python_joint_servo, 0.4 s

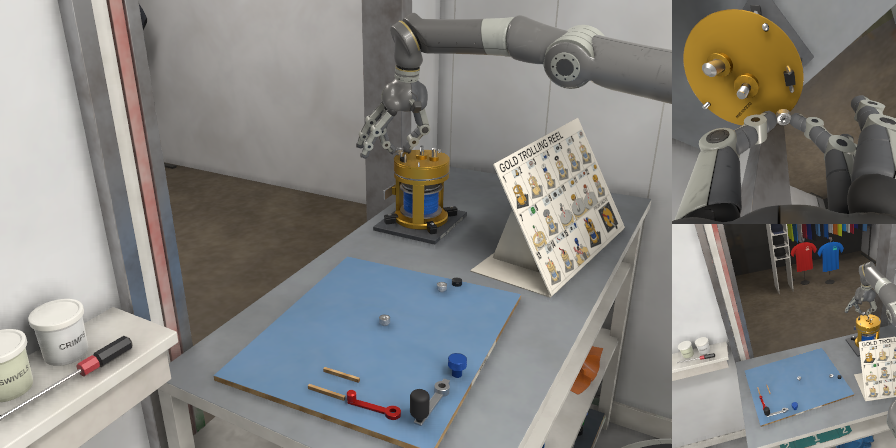R joints 4 75 -14 19 -16 94 -79, 872 -91 1007, 13 -4 -99, 72 69 7, 16, tips 0 -22 175, 30 96 176, 0 18 178, -30 95 176. Torso joints 819. Base. Camera 98 1320 1522, 52 -75 -41, -83 -56 -4
arm.servo_j([0.062, 1.310, -0.244, 0.331, -0.278, 1.640, -1.386])
arm.gripper.move(0.016)
arm.move_thumb(0.000, -0.022, 0.175)
arm.move_index(0.030, 0.096, 0.176)
arm.move_middle(0.000, 0.018, 0.178)
arm.move_ring(-0.030, 0.095, 0.176)
torso.move(0.819)
base.move(0.000, 0.000, 0.000)

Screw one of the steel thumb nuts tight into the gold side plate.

arm.servo_j([0.069, 1.292, -0.210, 0.372, -0.277, 1.604, -1.552])
arm.gripper.move(0.021)
arm.move_thumb(0.000, -0.025, 0.175)
arm.move_middle(0.000, 0.021, 0.178)
arm.move_ring(-0.030, 0.096, 0.176)
base.move(0.000, 0.000, 0.001)
